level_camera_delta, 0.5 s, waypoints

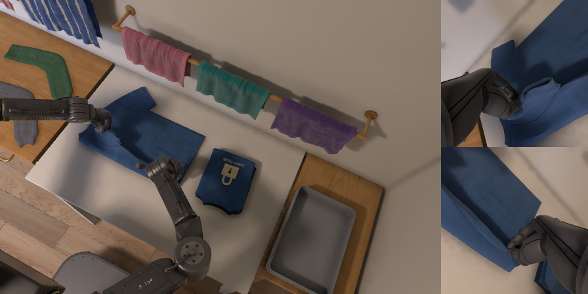R -99 1144 415, -11 97 -23, 43 25 87, 0, tips 9 39 102, 16 46 105, 3 48 105, -10 41 102, -23 42 92. L -342 1109 577, -11 97 -23, -43 -26 -87, 0, tips 12 -39 102, 15 -51 105, 3 -48 104, -10 -45 102, -23 -46 92. Base. Camera 1999, 7 90 43, 100 -8 0

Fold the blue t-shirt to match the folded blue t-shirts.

R506516511493500504501t508523487i500483492m501490496r500501500l500501500 L512541525494500503500t505478488i501518493m501505498r500500500l500500500 B500500500
